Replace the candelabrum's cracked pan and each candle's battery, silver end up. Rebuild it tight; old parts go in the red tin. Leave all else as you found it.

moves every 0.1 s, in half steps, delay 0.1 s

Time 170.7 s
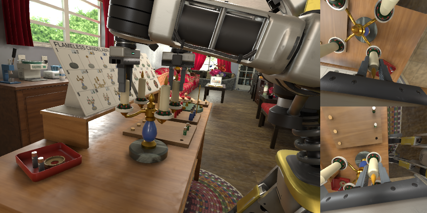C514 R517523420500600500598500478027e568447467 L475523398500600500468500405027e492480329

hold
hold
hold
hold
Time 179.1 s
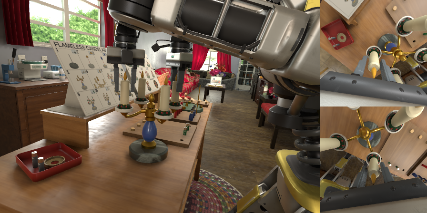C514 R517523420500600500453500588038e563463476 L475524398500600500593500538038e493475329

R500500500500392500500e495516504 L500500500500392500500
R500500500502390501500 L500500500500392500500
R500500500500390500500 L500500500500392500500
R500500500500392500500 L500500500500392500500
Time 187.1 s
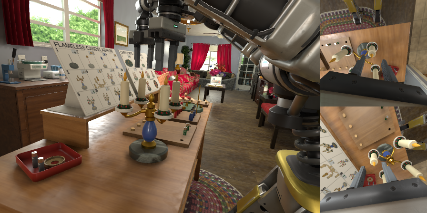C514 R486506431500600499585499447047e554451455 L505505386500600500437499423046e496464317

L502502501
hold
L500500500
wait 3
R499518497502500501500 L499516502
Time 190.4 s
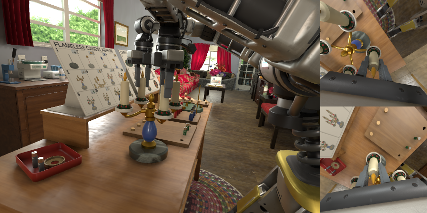C514 R486524430500600500581500558027e550462462 L507523388500600501544501410027e495466316

R499500502502390501500 L500500500500392500500
R499500502502392501500 L500500500499392497500e512474500
R499500502502392501500 L500500500501392498500
R499500502502392501500 L501500498500390500500
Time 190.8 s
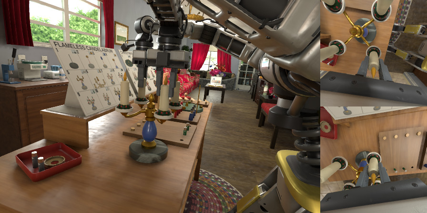C514 R486524430500600500511500599027e550465463 L507523388500600500596500471027e498461316

R497500501502392501500 L500500500500390500500
R497500501502390501500 L500500500501392498500e519470504
R497500501500390500500 L500500500501392498500
R500500500499392502500 L502500501500392500500
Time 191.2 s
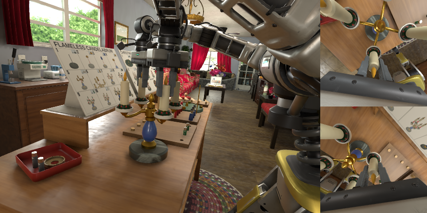C514 R486523430500600500442500582027e549469465 L507523388500600500590500543027e501455317

R500500500501392503500e500506504 L502500501501392498500
R498500499502390501500 L500500500501390498500
R498500499500390500500 L502500501501390498500
R498500499500392500500 L502500501501392498500e527466509
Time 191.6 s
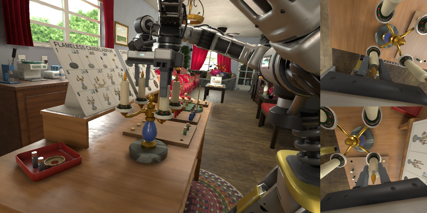C514 R486523430500600500400500502027e548471465 L507523388500600500519500598027e505449318

R500500500499392502500 L502500501501392498500
R500500500499392502500 L502500501500392500500
R500500500500390500500 L502500501500392500500
R500500500500398500511e500502500 L502500501500400500511
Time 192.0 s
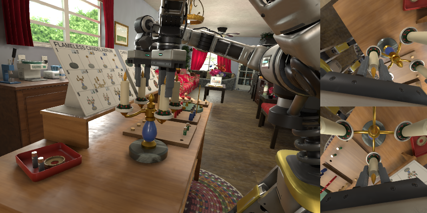C514 R486523430500600500431500428027e548474466 L507523388500600500441500580027e512441321

R500500500500438500500 L500500500500438500500
R500500500500478500500 L500500500500478500500
hold
hold
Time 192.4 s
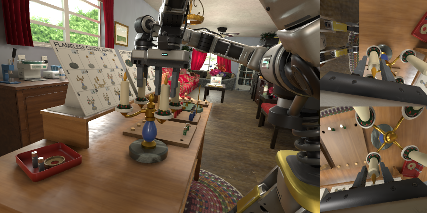C514 R486523430500600500474500404038e548475466 L507523388500600500410500543038e516438323

hold
R501500498500548500500 L500500500500546500500
R501500498500594500500 L500500500500592500500
R498500499500606500500 L498500499500608500500
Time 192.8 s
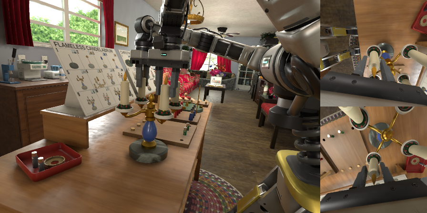C514 R486523430500600500460500408038e548474466 L507523388500600500417500555038e515439322

R500500500499608502500 L498500499500610500500
R500498500499610502500 L500500500500608500500e473528486
R500500500500608500500 L500500500502608501500
R500500500500608500500 L500500500502608501500
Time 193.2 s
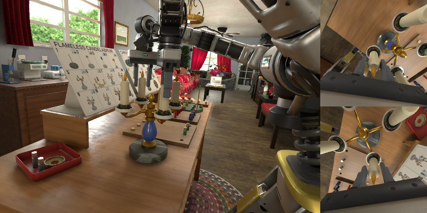C514 R486523430499600500405500468038e548473466 L507523388500600500484500599038e507446319

R500500500500610500500e505484496 L500500500500608500500
R500500500500610500500 L500500500500608500500
R500500500499608502500 L500500500500608500500e483524497
R500500500499608502500 L500500500500610500500
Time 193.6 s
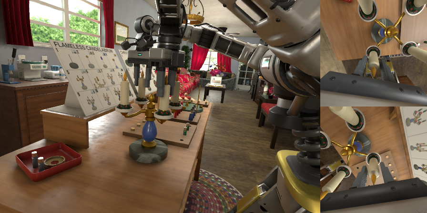C514 R486523430500600500418500557038e549470465 L507523388500600501570499571038e502453317

R502500501500608500500 L500500500500610500500
R500500500498608499500 L498502499500608500500
R500500500500610500500e502482492 L500502500500608500500e489522498
R500500500500610500500 L502500501500608500500
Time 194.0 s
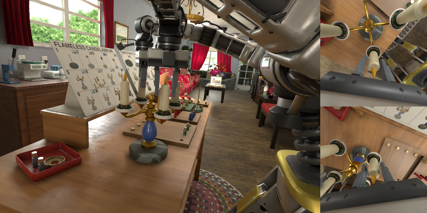C514 R486523430500600500487500599038e549467464 L507523388501600500600499496038e498459316

R501498498500608500500 L500498500502608501500
R500498500500608500500 L498500499502608501500
R500500500500608500500 L500502500500610500500e491520499
R500500500500608500500 L502502501499610502500
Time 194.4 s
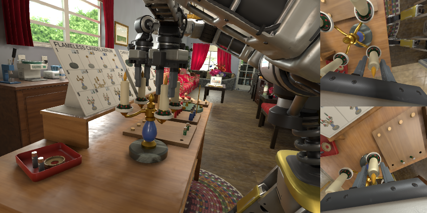C514 R486523430500600500564500577038e550464463 L507523387500600501564500423038e496465316

R500500500500608500500e503480488 L500500500499608502500
R500500500500610500500 L500500500500608500500
R500500500500610500500 L500500500500608500500
R500500500500608500500 L500500500500608500500
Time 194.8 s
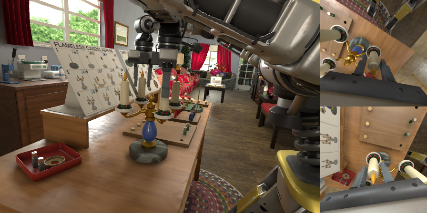C514 R486523430500600500600500504038e551460460 L507523388500600500487500401038e494469316

R500500500500600500500 L500500500500602500500e496514502
R500500500500562500500 L500500500500562500500
R500500500500522500500 L500500500500522500500
hold
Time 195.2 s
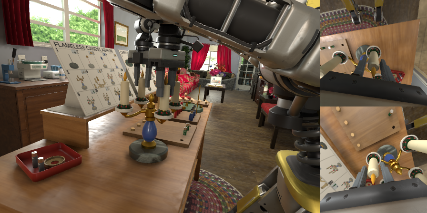C514 R486523430500600500586500449038e551457458 L507523388500600501435501424038e493473317

R500500500500500500462 L500500500500500500462
hold
hold
hold
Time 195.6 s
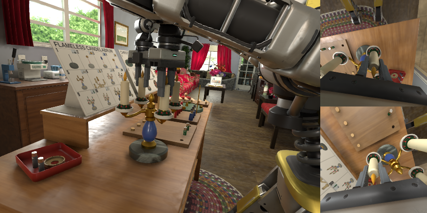C514 R486523430500600500585500447027e551457458 L507523388500600500433500426027e493473317

R500500500500490500500 L500500500500492500500
R500500500500452500500e500502504 L500500500500452500500
R500500500500414500500 L500500500500412500500
R500500500500396500500 L500500500500396500500
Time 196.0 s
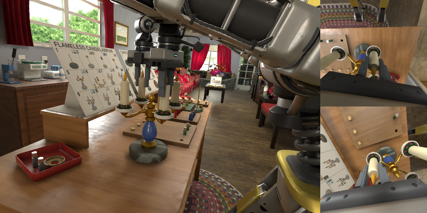C514 R486523430500600500592500461027e551457458 L507523388500600500446500416027e493472317

R500500500500392500500 L500500500500392500500
R500500500500390500500 L500500500500390500500e510476499
R500500500500390500500 L500500500500392500500
R500500500500392500500 L500500500500392500500
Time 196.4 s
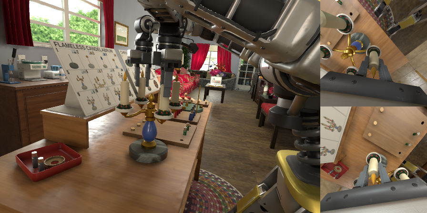C514 R486523430500600500591500541027e550461461 L507523388500600500524500403027e495467316

R500500500500392500500 L500500500501390498500e510476499
R500500500500392500500 L500500500501390498500
R500500500500392500500e499510506 L502500501501392498500
R500500500500392500500 L502500501501392498500
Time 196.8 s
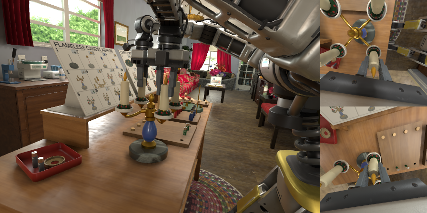C514 R486523430500600500522500598027e550465463 L507523388500600500592500462027e497462316

R500500500500390500500 L502500501501392498500
R500500500500390500500 L500500500501392498500e516472500
R500500500500392500500 L500500500501392498500
R500500500500392500500 L500500500501390498500
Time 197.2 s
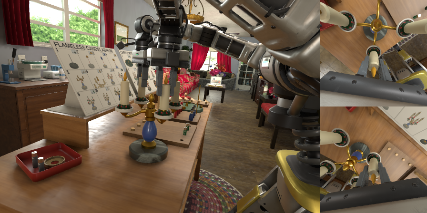C514 R486523430500600500442500582027e549468464 L507523387500600500591500542027e500457317

R500500500500392500500 L500500500501390498500
R500500500500390500500e499506502 L500500500500392500500e522468506
R500500500502390501500 L500500500500392500500
R500500500502392501500 L500500500500392500500
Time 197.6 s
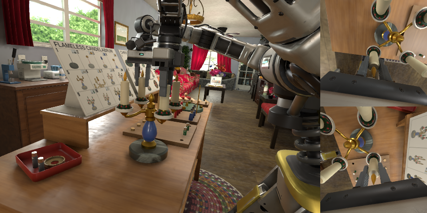C514 R486523430500600500403500523027e549471465 L507523388500600500539500592027e504450318

R500500500500392500500 L500500500500392500500
R500500500500390500500 L500500500500390500500
R500500500502390501500 L500500500500390500500e532466512
R500500500500392500500 L500500500500392500500
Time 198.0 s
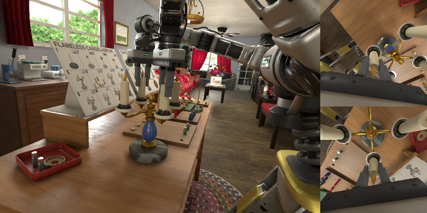C514 R486523430500600500424500435027e548474466 L507523388500600500449500586027e509444319

R500500500500400500511 L500500500500400500511
R500500500502438501500 L500500500500438500500
R500500500502478501500 L500500500500478500500
hold
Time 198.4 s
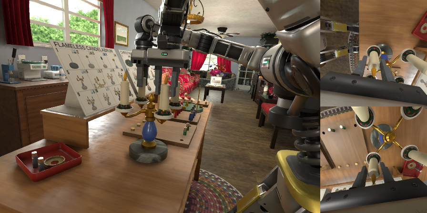C514 R486523430500600501473500404038e548476466 L507523388500600500410500543038e515438322

R500500500500508500500 L500500500500508500500
R500500500498546499500e503490499 L500500500500548500500
R500500500498588499500 L500500500500588500500
R498500499500606500500 L500502500502606501500
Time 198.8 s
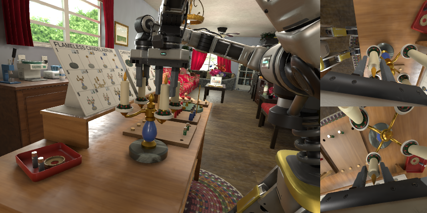C514 R486523430500600500451500413038e548475466 L507523388500600500423500564038e514439322

R500502500500608500500 L500500500502608501500
R500500500500610500500 L500500500500608500500
R500498500500610500500 L500500500500608500500e478528494
R500500500500608500500e505482496 L500500500500610500500
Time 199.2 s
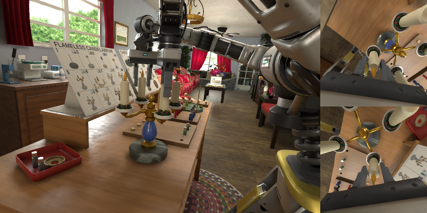C514 R486523430500600500403500478038e548473466 L507523388501600500495500600038e507447318

R500500500500608500500 L500500500500610500500
R501500498500608500500 L500500500502608501500
R500500500500608500500 L500500500502608501500
R500500500500610500500 L500500500499608502500
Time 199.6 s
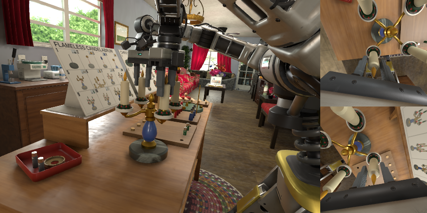C514 R486523430500600500412500548038e549470465 L507523388500600501563499578038e502453317

R500500500502610501500 L500500500499608502500e487522499
R500500500500608500500 L500502500500608500500
R500500500499608502500 L500502500500608500500
R499500502499608502500e506480494 L500500500500608500500e489524498
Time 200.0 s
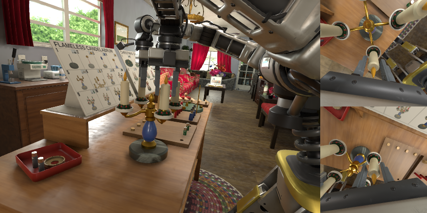C514 R486523430500600500486500599038e549467464 L507523388500600500600500496038e498459316

R502500501500608500500 L500500500500610500500
R501498498500610500500 L500500500500610500500
R498500499500610500500 L500500500500608500500e490520501
R500500500500608500500 L500500500500608500500
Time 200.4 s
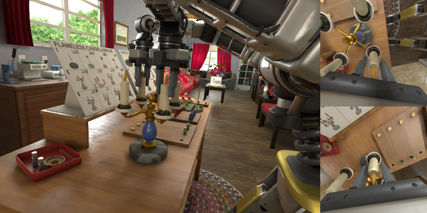C514 R486523430499600500564500576038e550463463 L507523388500600500564500423038e496465316

R500500500500608500500 L500500500500608500500
R500500500500608500500 L500502500500608500500
R500500500500608500500 L500500500500608500500e495516501
R500500500500608500500 L500500500500610500500
